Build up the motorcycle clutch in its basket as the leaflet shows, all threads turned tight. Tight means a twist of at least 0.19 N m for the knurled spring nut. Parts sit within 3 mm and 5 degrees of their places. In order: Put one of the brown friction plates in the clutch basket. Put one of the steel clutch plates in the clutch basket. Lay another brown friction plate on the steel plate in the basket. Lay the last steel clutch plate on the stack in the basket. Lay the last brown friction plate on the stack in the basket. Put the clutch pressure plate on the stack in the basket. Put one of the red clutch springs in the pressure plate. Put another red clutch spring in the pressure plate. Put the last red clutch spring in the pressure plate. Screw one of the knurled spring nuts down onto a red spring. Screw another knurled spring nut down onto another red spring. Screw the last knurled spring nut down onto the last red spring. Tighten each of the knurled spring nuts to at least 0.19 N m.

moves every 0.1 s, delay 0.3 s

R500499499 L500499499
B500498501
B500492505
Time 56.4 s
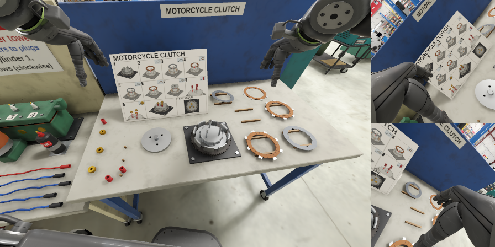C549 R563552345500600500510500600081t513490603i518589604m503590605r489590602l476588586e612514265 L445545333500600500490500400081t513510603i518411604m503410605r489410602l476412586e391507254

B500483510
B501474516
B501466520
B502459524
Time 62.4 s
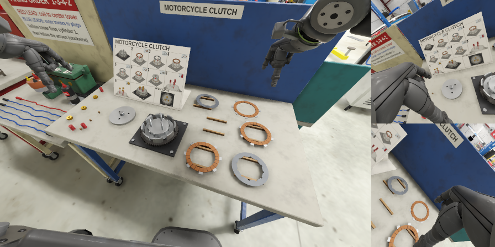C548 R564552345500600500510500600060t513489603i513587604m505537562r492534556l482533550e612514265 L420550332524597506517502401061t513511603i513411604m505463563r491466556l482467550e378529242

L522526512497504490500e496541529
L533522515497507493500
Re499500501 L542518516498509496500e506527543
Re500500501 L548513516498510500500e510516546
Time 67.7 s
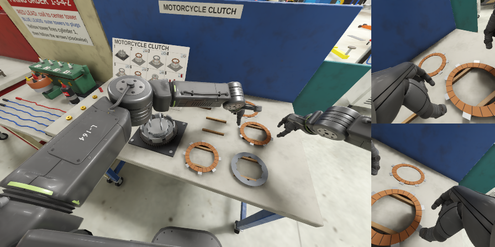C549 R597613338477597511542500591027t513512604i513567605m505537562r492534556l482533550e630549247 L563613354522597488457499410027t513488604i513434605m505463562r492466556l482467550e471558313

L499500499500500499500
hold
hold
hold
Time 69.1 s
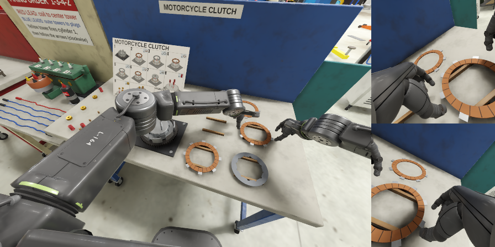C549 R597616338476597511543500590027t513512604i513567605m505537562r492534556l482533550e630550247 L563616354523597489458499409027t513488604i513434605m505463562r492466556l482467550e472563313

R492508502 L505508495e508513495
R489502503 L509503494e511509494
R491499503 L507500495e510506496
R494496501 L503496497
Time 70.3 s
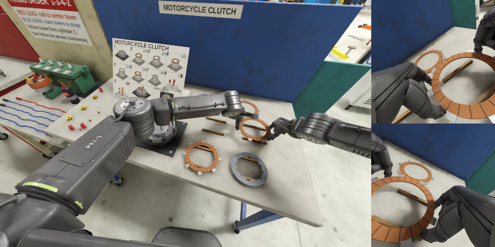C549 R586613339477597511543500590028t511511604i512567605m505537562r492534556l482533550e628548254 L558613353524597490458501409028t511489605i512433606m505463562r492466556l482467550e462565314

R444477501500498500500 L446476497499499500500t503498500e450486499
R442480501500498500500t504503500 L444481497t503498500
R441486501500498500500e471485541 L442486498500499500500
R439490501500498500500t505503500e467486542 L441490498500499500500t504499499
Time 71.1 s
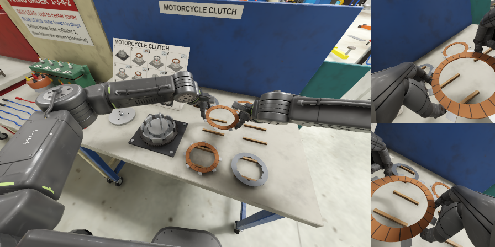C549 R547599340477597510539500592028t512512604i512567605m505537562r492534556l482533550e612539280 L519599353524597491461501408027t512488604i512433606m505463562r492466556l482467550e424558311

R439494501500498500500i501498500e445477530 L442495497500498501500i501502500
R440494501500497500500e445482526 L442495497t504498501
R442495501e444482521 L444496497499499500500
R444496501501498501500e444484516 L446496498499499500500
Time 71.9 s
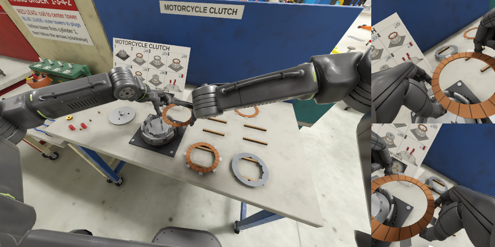C549 R506596341476597508535500594027t512512605i513567605m505537562r492534556l482533550e575526298 L477596352525597492466501406027t512488605i513433605m505463562r492466556l482467550e394556290

R473518502500495501500e476515508 L475519496499496500500i501503501
R487528502501494501500t505503500i500497500e490524508 L489528495499495500500t504498500
R497531502501494501500e499526507 L498530495500495500500
R501527502 L502526495500496501500
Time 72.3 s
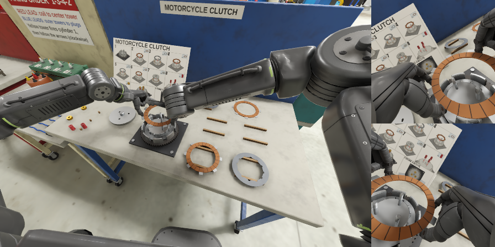C549 R490598342476597507531501595027t513512604i513567605m505537562r492534556l482533550e562529302 L460598352525597493469501405028t512488605i513433606m505463562r492466556l482467550e387556280

R501516501500497500500 L503516496
L502507497500499500500
R499501499 L502502497i501503499
hold
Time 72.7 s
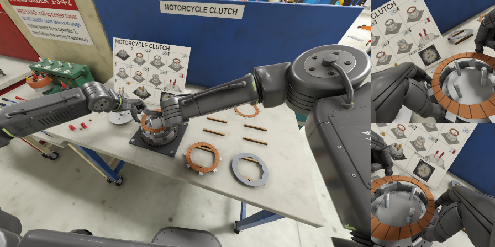C549 R488608343475597506526500597027t513512604i512566605m505537562r492534556l482533550e562536304 L458608351525597494474500403027t513488605i513433606m505463562r492466556l482467550e386559279

hold
R501499499t504504501 L504499497500499500500
R502499499500498500500 L504499496500498500500
R503501499i501498500 L503501496500498500500
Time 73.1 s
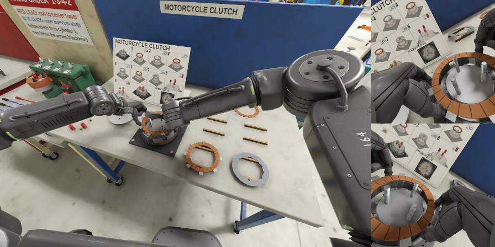C549 R488609343475597506524500597027t513512604i512566605m505537562r492534556l482533550e562537304 L458609351525597494475500403027t513488605i513434605m505463562r492466556l482467550e386559279

R504502499500498501500 L502502497500498500500t504497499
R504502499 L500502498
R504500499 L499501499
R504500499t503502499 L498500499t502499500
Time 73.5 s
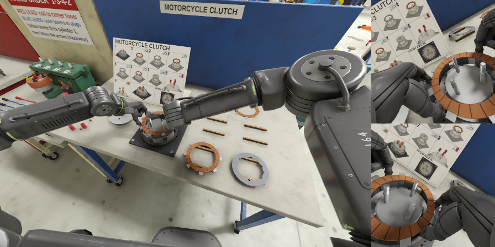C549 R489609343475597505523500597026t513512605i512566605m505537562r492534556l482533550e563537304 L458609351525597494477500403027t513488605i513434605m505463562r492466556l482467550e386559279

R504499499t502501499 L498499499i500501500
R504499498t500500499i501500500 L498498499t500501500i499499500
R504498498t498498499i500502500 L498498500t498502500i499498500
Rt497497500
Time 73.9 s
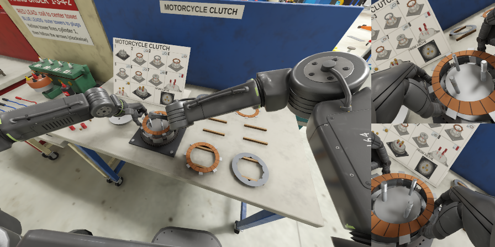C549 R490610343475597505522501598023t516515605i513565605m505537562r492534556l482533550e565537304 L457610351525597494478500403024t515486604i513436605m505463562r492466556l482467550e386559279

R502499499 Lt498502500
hold
Rt499499500
Rt499500500
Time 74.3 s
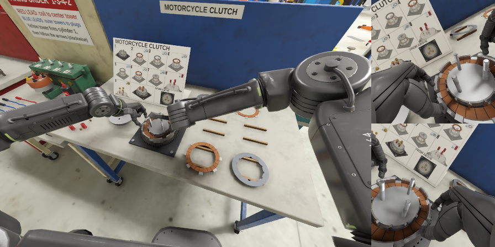C549 R491609343475597505522501598026t514513604i513566605m505537562r492534556l482533550e566537304 L457610351525597494478500403026t514487604i513434605m505463562r492466556l482467550e386559279

hold
hold
R502500499 L502499498
R503500499 L503499498
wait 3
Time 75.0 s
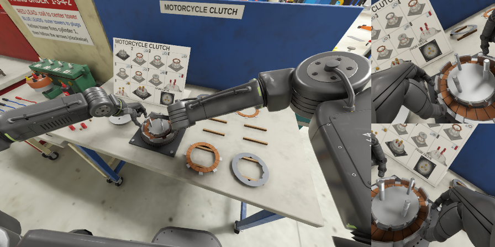C549 R491610343475597505522501598027t513512604i513567605m505537562r492534556l482533550e566537304 L457610351525597495478500403027t513488604i513434605m505463562r492466556l482467550e386559279

R503482498 L498482499
R508465497501499500500e510478493 L499465498
R519458493501497500500 L511458491500497500500
R531464488500494500500 L528464481500494500500
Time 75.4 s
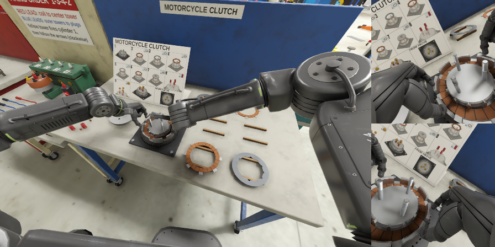C549 R492609343475597505522501598027t513512604i513567605m505537562r492534556l482533550e567536303 L457609351525597494478500403027t513488604i513434605m505463562r492466556l482467550e386559278

R544478484500491500500 L543478473500491500500
R552490482500489500500e556492476 L552491468500489500500e518498526
R555499481500489500500e558497472 L556499466500489500500
R556503480499489500500e557502468 L556501465500489500500e533497539
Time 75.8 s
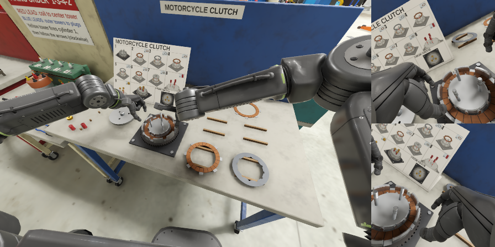C549 R499596340475597505518500598027t513512604i513567605m505537562r492534556l482533550e580528298 L463596347526597496482500402027t513488604i513434605m505463562r492466556l482467550e388556281

R556505479499490500500e558506463 L556504465500490500500e542490543
R556506478499490499500e555509459 L557506465500491500500e551481545
R556508477500491499500e551512455 L557508466500492500500e561471544
R556510477500492500500 L557509467500492500500e573456540
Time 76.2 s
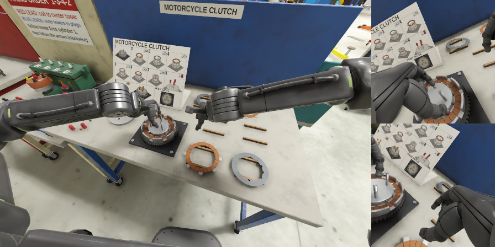C549 R519596334474597501504500600027t513512604i513567605m505537562r492534556l482533550e601528287 L482596335526597499496500400027t513488604i513434605m505463562r492466556l482467550e398554295

R555511477500493500500e547527446 L556510467499492500500e583448532
R555511477499493500500e544536441 L555511467500492500500e592447521
R555511477499492500500e537536437 L554511467500492500500e595455510
R555511477500492500500e529535434 L555511467500493500500e595466499
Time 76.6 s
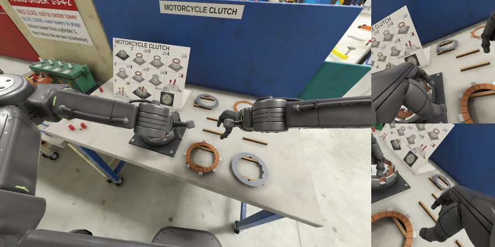C549 R539599326474597499493500600027t513512604i513567605m505537562r492534556l482533550e619534268 L503599323526597502507501400027t513488604i513434605m505463562r492466556l482467550e423540310

R554510478500492499500 L555510466500493500500e592476490
R554511478500492499500 L554511466500493499500e586486483
R551515479500493499500 L551515468500493499500e579496479
R545520481500493499500 L546520472499494499500e567506479
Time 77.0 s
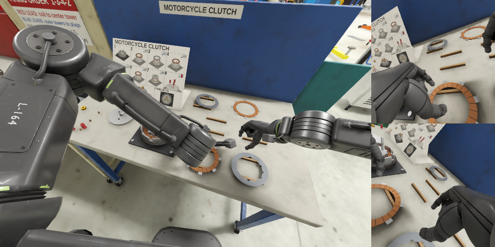C549 R559603318474596496483500599027t513512604i513567605m505537562r492534556l482533550e631547244 L523603312525597505517501401027t513488604i513434605m505463562r492466556l482467550e458527311

R532527486500495499500 L533528479499496499500e550517485
R519531492 L519531487500498499500e533523492
R508523496 L507523494
L501511498500500500500
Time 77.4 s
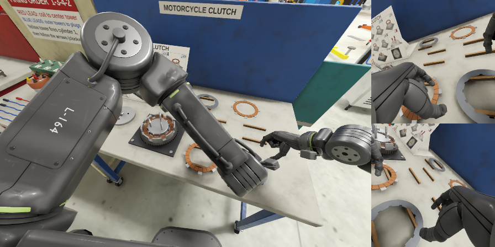C548 R577609311474596493475500597027t513512604i513567605m505537562r492534556l482533550e632555228 L541610302525597507525501403027t513488604i513434605m505463562r492466556l482467550e483528305

R499502499
hold
hold
hold
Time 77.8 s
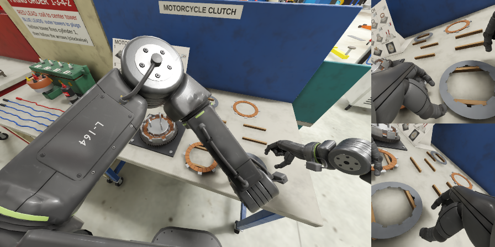C549 R581617310475597493473500596027t513512604i513567605m505537562r492534556l482533550e632556226 L545617300525597507527500404027t513488604i513434605m505463562r492466556l482467550e487532304

hold
R498499499
R497499500 L497500500
R497499500
hold
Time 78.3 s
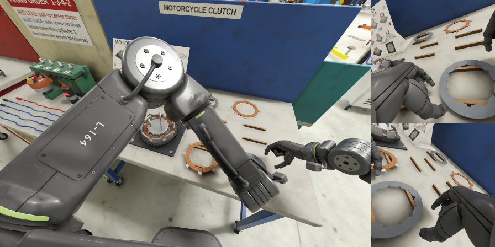C548 R581617310475597493473500596027t513512604i513567605m505537562r492534556l482533550e632556227 L545617300525597507526500404027t513488604i513434605m505463562r492466556l482467550e487532304

L499499499
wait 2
R496510499500498500500 L497509497500498500500
R494519499500497500500 L496518496500497499500
R494521499 L497520497500497499500
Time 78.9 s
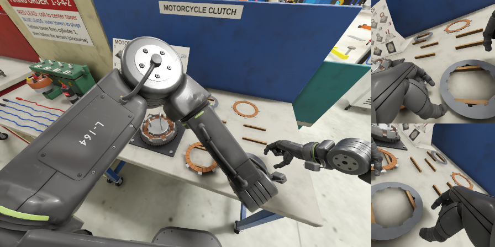C548 R581617310475597493473500596027t513512604i513567605m505537562r492534556l482533550e632556227 L544617300525597507526500404027t513488604i513434605m505463562r492466556l482467550e487532304

R494515498 L500515499
R491508497501499500500 L505508501
R488502496 L509502502
R490499496 L508499502
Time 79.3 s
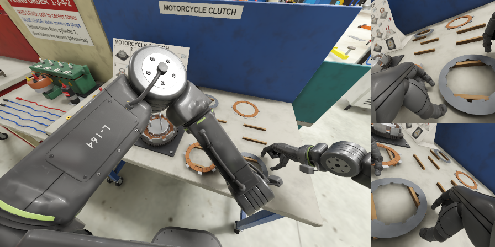C549 R579623310475597492471500596027t513512604i513567605m505537562r492534556l482533550e632555231 L544623299525596508529500404027t513488604i513434605m505463562r492466556l482467550e489537304

R494497498 L504497501
R495488499i500499500 L499488500t501499501
R493478501 L495477502e492483500
R482469506500499500500 L485469506500499500500i501501501e482473503
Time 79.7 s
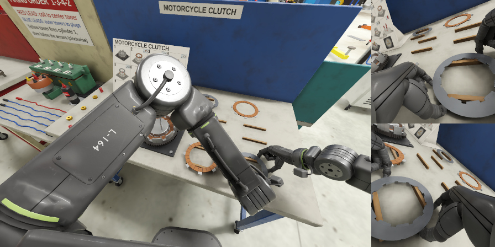C548 R576624309475597493470500595028t511512604i512568605m505537562r492534556l482533550e632555232 L546624300525597508530500404028t511489604i512433605m505463562r492466556l482467550e490538304

R471465513500498500500t503501500i501498500e499493523 L474466511500498500500t503498501e473471505
R461466518500496500500e497490537 L464467515500496500500t503497500e463470508
R455470521500496500500t504501500e493488545 L459469518500496500500t503496500i501504500l501500499e458472507
R453471522500496500500e491484548 L457471518500496500500t502491499i501509499m500500498r500500498l501500498
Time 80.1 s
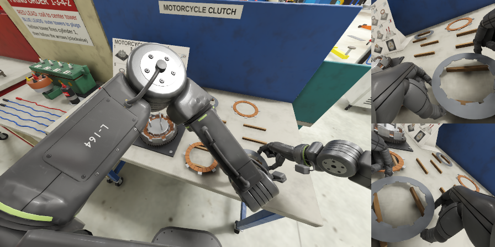C548 R573616311475597493470500595028t511511604i512568605m505537562r492534556l482533550e632553235 L543616302525597508530500405029t510489605i512432605m505463562r492466556l482467550e484530305

R453473522500496500500t504502501i501497501e486482551 L456473518500496500500m500500497e455471500
R451475522500495501500e481482552 L455477518500495500500t503494499i501506499r500500497l500500498e460464491
R450480523500495501500t505503501e477483553 L454480519500495500500t503498500i501502500m500500497l500500498e460467489
R449485524500495501500t505503500e472485553 L453485520500495500500t503498500i501503500r500500498e457477492
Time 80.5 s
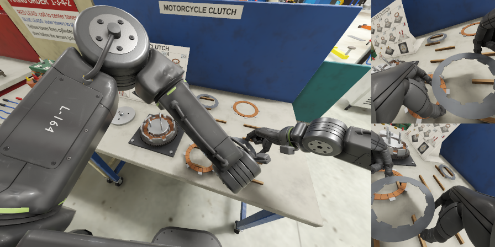C549 R558605318476597491465500594028t511511604i512567605m505537562r492534556l482533550e629548251 L529605308525596509535500406024t510486605i512435605m505463561r492466555l482467549e468520306

R447489525501495500500 L452490520500495501500i501502500r500499499
R446492525501494500500i501497499 L451493520500494501500t503498500m500500501
R446494525501494500500t505503500 L451495520500494500500r500500501l500500501
R447494525501494501500t505504500 L452495520500494500500t502499500i500501500m500500502e452497491
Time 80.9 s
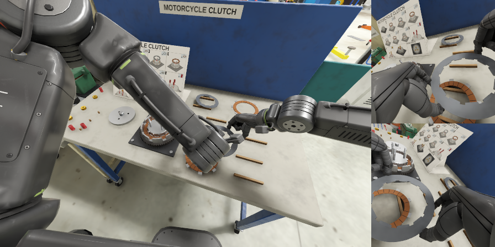C548 R541599327476597489459501591028t512511605i512567606m505537562r492534556l482533550e619542270 L512599315525596510540500408022t510485604i512437605m505463558r492466552l482467547e452510304

R447494524501495501500i501498500e457495540 L452495520501494500500r500500502e453498488
R447494524501495500500e455495537 L453494519501494501500l500500501e454499486
R448494524500495500500t505504499e453497534 L453495519500494501500t503499500m500500501r500500501e455502485
R449494524500495500500i501498500e453501530 L454496519500494501500e457503484
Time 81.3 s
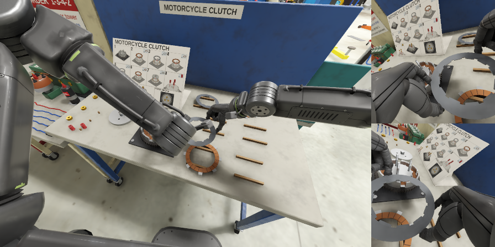C549 R523597337477597488453500588028t512511605i512566605m505537562r492534556l482533550e606540286 L495598322524596512547499412022t510485604i512437605m505464559r492466553l482467548e435509300

R451495523501495501500e454504526 L456497519500495500500m500500501
R453497522501495501500e455507523 L458497518501495500500e456515485
R455498520501495501500e455509519 L461498516501495500500m500500501r500500501l500500501e459520486
R459501519501494500500t504503500e458513516 L465501514500494501500
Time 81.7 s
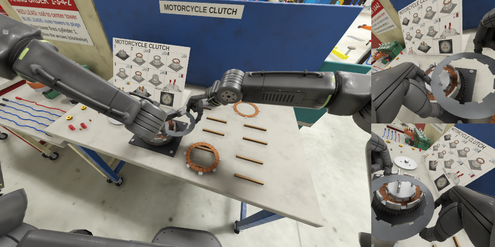C549 R505596346479597485447501585027t513512604i513567605m505537562r492534556l482533550e589540297 L478596330522597513553499415022t510485604i512436605m505464560r492466554l482467549e419510294

R464505517501493500500e461517513 L471506511500492501500
R475512512501491501500e471519509 L484512506500490501500
R486518507501490501500 L496518500501489500500
R493522505501489501500t503504501 L504522496501489500500
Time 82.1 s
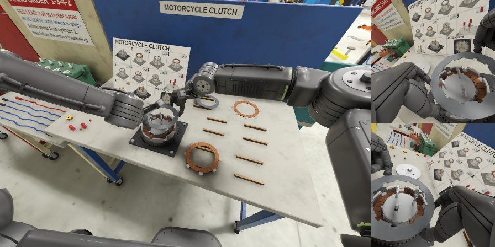C549 R490596354480597484441501581027t513512604i513567605m505537562r492534556l482533550e575544303 L464596336522597515559499419022t510485604i512436605m505464561r492466555l482467549e407516290

R495523503500488501500 L506523494500489500500
R496521502500489501500 L506521495500490500500
R496517501500491500500 L505517496500491500500
R497510499 L504510497
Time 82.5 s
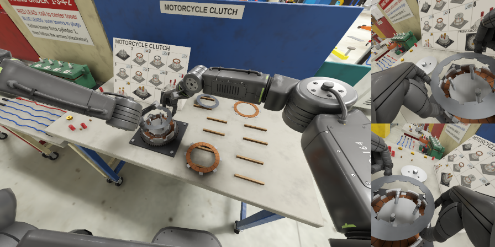C549 R484603357481597482431500572027t513512605i513567605m505537562r492534556l482533550e568552305 L462603336519596518569500428023t510485604i512436605m505464561r492466555l482467550e410520295

hold
hold
Rt503503499
Ri500498500
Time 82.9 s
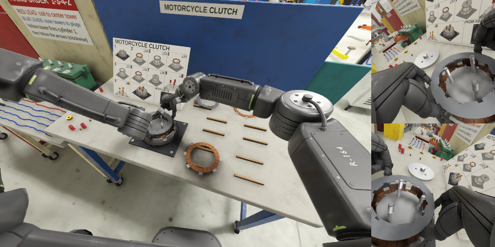C549 R483609358483597480424500565027t513512605i513567605m505537562r492534556l482533550e566557305 L463609335518596520576499435023t510485604i512436605m505464561r492466555l482467550e414523299

R500499499
R502501500 L503502500
R503503501t503502500 L504504501
R503507501 L504507500t502502500i501499500
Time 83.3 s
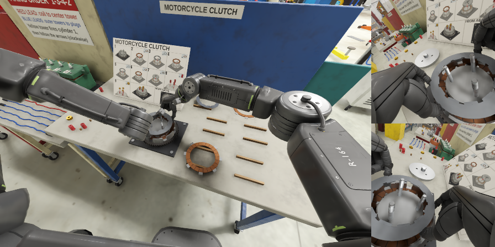C549 R483609358483597480424500565026t513513604i513567605m505537562r492534556l482533550e566557305 L463609335518596520576499435023t510485604i512436605m505464561r492466555l482467550e414523299

R503509501 L502509499t502499500i501502500
R502506501 L500507498t502502500i501498500
R502502501 L499503497
R502499500t502501500 L498500496
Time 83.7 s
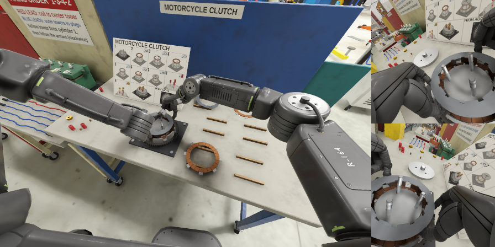C549 R484611359483597480424500565026t513513604i512566605m505537562r492534556l482533550e566559305 L464611335518596520576499435024t511486604i512435605m505464561r492466555l482467550e415524301

R503499500t501500500i500501500
R503499501 L499498496t500502500i500499500m500500501r500500501
R503499501t499499500 L499498497
Rt498499500 L499499497e503498500
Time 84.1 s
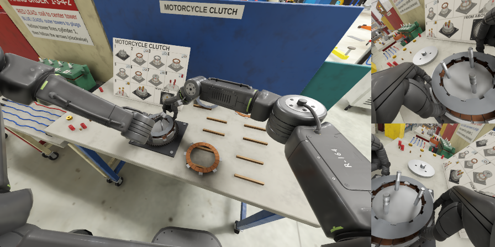C549 R484612360483597480424500565025t515514604i513565605m505537562r492534556l482533550e566560305 L463613334518596520576499435025t513487604i513434605m505464561r492466555l482467550e415525301

R502499500
hold
Rt499499500 L501499499500499500500
hold
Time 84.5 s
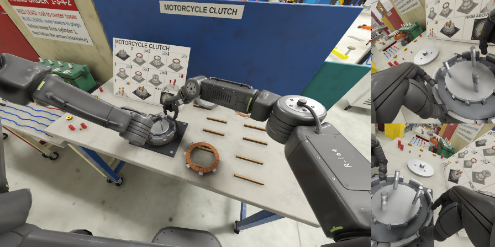C549 R485612360483597480424500565026t514513604i513566605m505537562r492534556l482533550e566560305 L462613334518596520576500435027t513488604i513433605m505464562r492466556l482467550e415524300

hold
hold
hold
R502499498 L501499498
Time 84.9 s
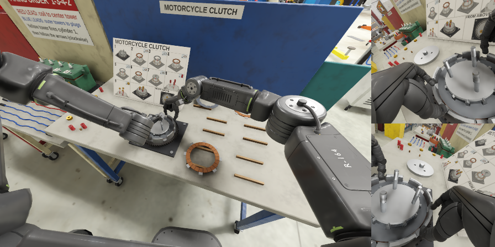C549 R485612361483597480424500565027t513512604i513566605m505537562r492534556l482533550e565560305 L462613334518596520576499435027t513488604i513433605m505464562r492466556l482467550e415524300

R502499497 L502499498
hold
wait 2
R503484500 L499484497t500500501
R505468502 L497468496500501501500
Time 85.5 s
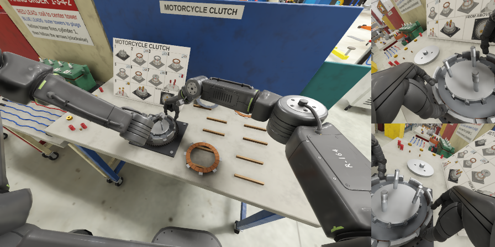C549 R486612360483597480424500565027t513512604i513566605m505537562r492534556l482533550e566560305 L463612334517596520576499435027t512488604i513433605m505464562r492466556l482467550e415524301

R509454498501501500500e510473500 L492455497500502501500e481476473
R514451491502504499500 L485453501499505502500e474478467
R527462482503510497500 L472463508497510503500e463490461
R538476473504515496500 L459476514496514504500e454506458
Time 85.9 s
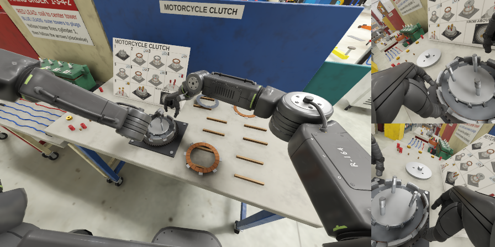C549 R487603361483597481424500566027t513512604i513566605m505537562r492534556l482533550e568555304 L461603333517597519575500434027t512488605i513433605m505464562r492466556l482467550e411519295

R545487468504518495500 L450487517496517505500e447525456
R546491466503518495500 L448491517496518505500e450538458
R541493469503516495500 L453493515497517505500e460543465
R534495475502513496500 L461495512498514505500e471540473
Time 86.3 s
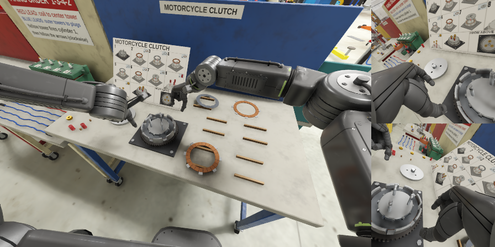C549 R499592353485598488436499577027t513512604i513566605m505537562r492534556l482533550e583540300 L448593337516598512564499423027t512488605i513433605m505464562r492466556l482467550e395520280

R522497484501508497500 L476497508499509504500
R511499493500504499500
hold
R502500499 L501499499
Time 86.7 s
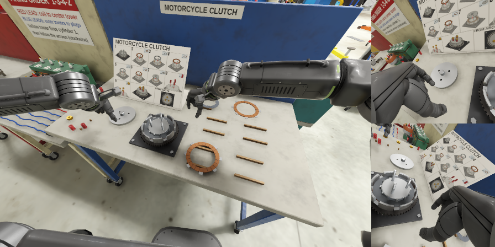C548 R511590345488599494450499587027t513512604i513566605m505537562r492534556l482533550e595533293 L433591342513599506549499413027t512488605i513433605m505464562r492466556l482467550e383534269

hold
hold
hold
Rt500499500i500501500
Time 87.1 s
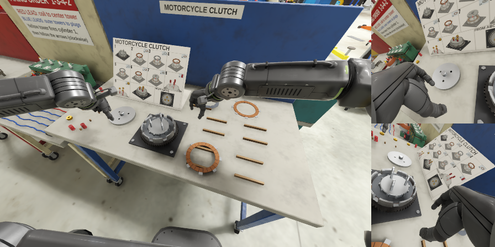C549 R512590344488599494451499587027t513512604i513566605m505537562r492534556l482533550e595533292 L432591342512599506549500413027t512488605i513433605m505464562r492466556l482467550e383534268

Rt500495501i500507501
Rt500487501i500515501
Rt500481499i500519499
Rt500483498i500515497
Rt500489498
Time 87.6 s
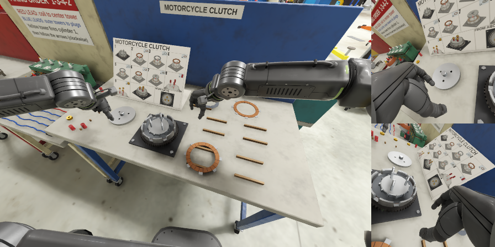C549 R512590344488599494451500587032t513509605i513571606m505537562r492534556l482533550e595533292 L432591342512599506549500413027t512488605i513433605m505464562r492466556l482467550e383534268

hold
hold
hold
hold
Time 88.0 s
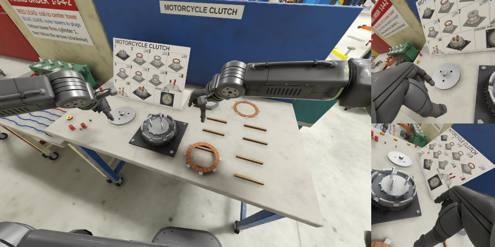C549 R512590344488599494451500587059t513490603i513586605m505537562r492534556l482533550e595533292 L432591342512599506549500413027t512488605i513433605m505464562r492466556l482467550e383534268

R517505505500502499500t500507501i500497500 L497499501500506501500e496508496
R534510512501505498500t500510498i500491495 L494499503500513501500
R546514517501507498500t500514493i500489491 L491498505500518501500e490522487
R550514519501507498500t500513488i500492489 L491498506500521501500e491521487
R552515520501507497500t500511489i500492489 L490498506500521502500e493521490
R552515520501507497500t501511493i501490494 L490499506500522502500
